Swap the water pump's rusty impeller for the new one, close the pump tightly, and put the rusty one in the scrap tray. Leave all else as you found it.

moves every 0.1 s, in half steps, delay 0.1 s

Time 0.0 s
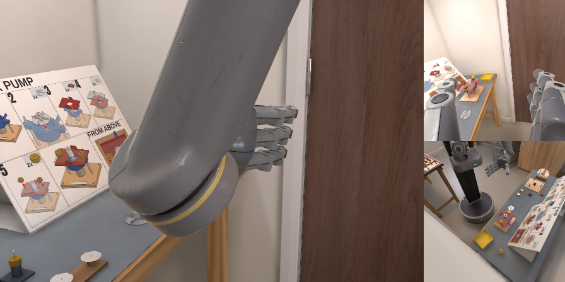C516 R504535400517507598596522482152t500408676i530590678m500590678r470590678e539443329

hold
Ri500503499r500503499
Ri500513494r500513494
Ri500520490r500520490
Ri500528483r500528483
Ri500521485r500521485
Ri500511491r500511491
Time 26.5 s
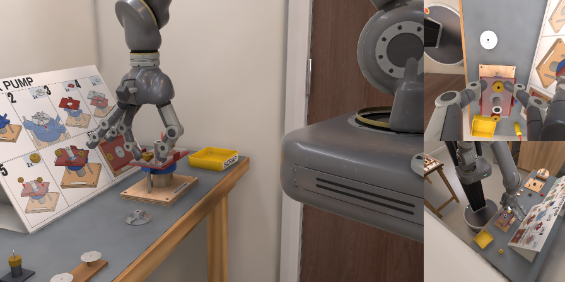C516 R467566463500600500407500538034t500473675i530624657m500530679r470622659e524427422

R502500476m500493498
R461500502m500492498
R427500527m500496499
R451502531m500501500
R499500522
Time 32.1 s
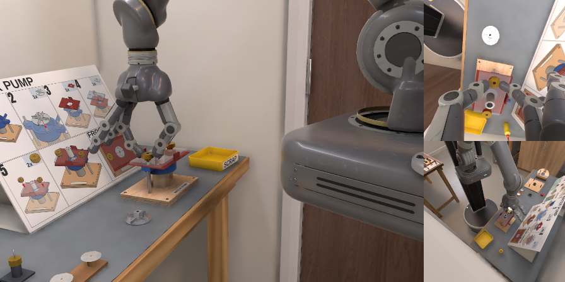C516 R466565467500600500400500503017t500478675i530609669m500519678r470608670e525428426

R500498498500392500500t500510497i500495503r500495503
R500500500498394500500i500494503m500483493r500496503
R503502496498426498500t500506498m500487495r500496502
R505506497500470500500t500501500i500498501m500496499r500501499
Rt500501500i500503498m500498500r500507495
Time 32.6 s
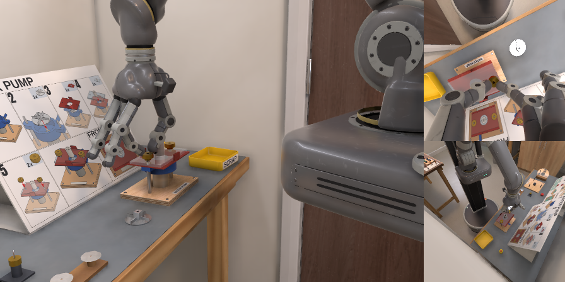C516 R465564466500600501425500434007t500483674i530601674m500513675r470604673e528428430

Ri500505497m500497500r500512492
R504508499498502498500t500502500m500495499
Rt500503500i500502499m500494499
Rt500503499i500499500m500493498r500504497
Rt500504498i500497501m500492497r500502499
Rt500504498i500496502m500491496r500501499
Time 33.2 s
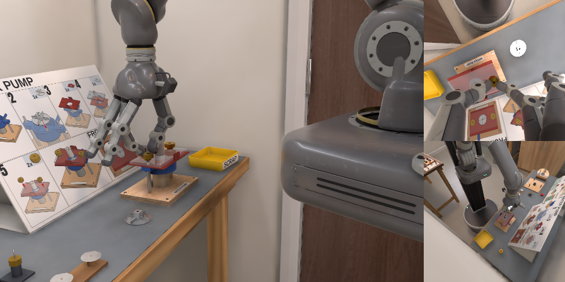C516 R465564466499600500425500434007t500483674i530604671m500514676r470611668e529428430

Rt500505498i500496502m500490496r500499500
Ri500496502m500489496r500499501
Rt500502499i500501500m500492497r500502499
R506504499t500494501i500512493m500503500r500508494
R506500499t500486503i500521487m500512502r500508494
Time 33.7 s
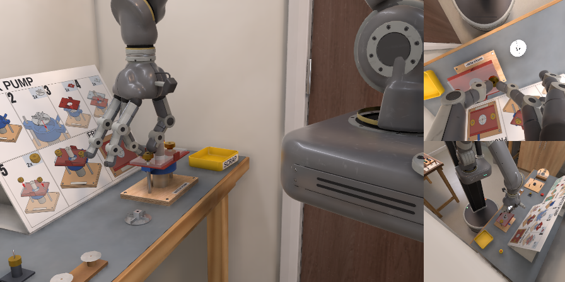C516 R465564466500600500425500434005t500485673i530600673m500514676r470611668e529428430

R504494499t500485503i500519487m500515502r500506495
R502486500500506500500t500488503i500513490m500514503r500505496
R500482500500514500500t500494501m500506501r500505496
R500484500500530500500i500504497r500505496
R500488502500550500500r500505496
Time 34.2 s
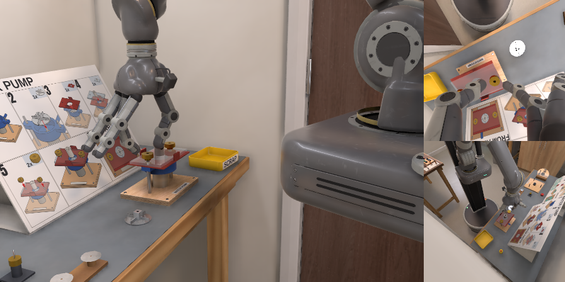C516 R466561466500600500422500438035t500470676i530622659m500529678r470619662e530427429

R500492500500570500500r500504496
R500494500500584500500i500501499
R500496500500590500500r500503497
R500496502500592500500r500503497e483500477
R500496502500592500500
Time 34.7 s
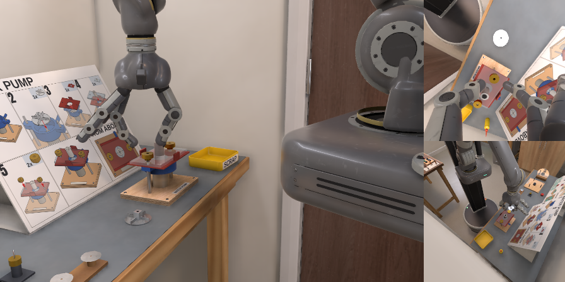C516 R465559466500600500400500501035t500469676i530625657m500528678r470621660e528426425

R500496500500592500500
R502496500500592500500
R502496500500594500500r500503497
R500498500500588500500
R500502500500580500500
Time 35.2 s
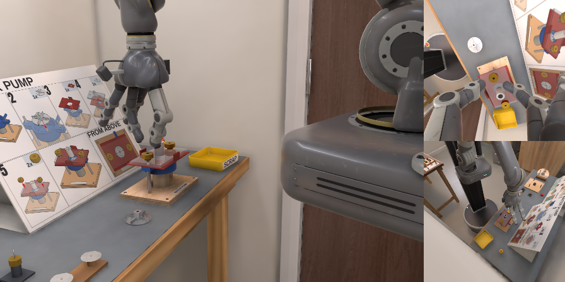C516 R466558467500600500438500579035t500469676i530625657m500528678r470620661e525425419

R502506500500564500500r500503497
R502508500500544500500
R500510500500524500500r500503497
R500510500500508500500r500503497
R500506500r500503497
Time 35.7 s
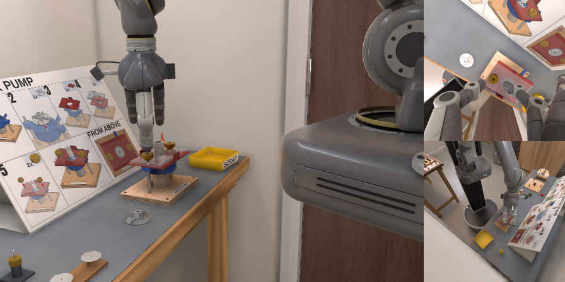C516 R466560467500600500487500599035t500469676i530625657m500528678r470617663e522427417

hold
Rr500505496
hold
Rr500505496
Rr500505496
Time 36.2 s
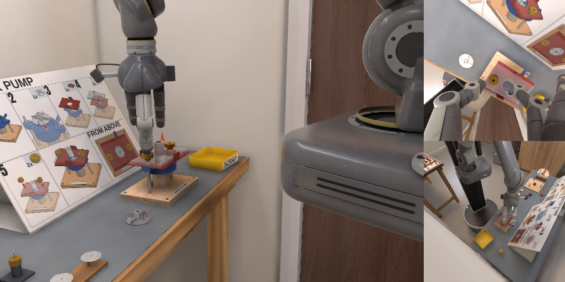C516 R466560467500600500487500599035t500469676i530625657m500528678r470619662e522427417

Rr500505496
hold
hold
R500502500500502500500t500501500m500499500r500501499
R500506500t500504499i500497502m500494499r500498502
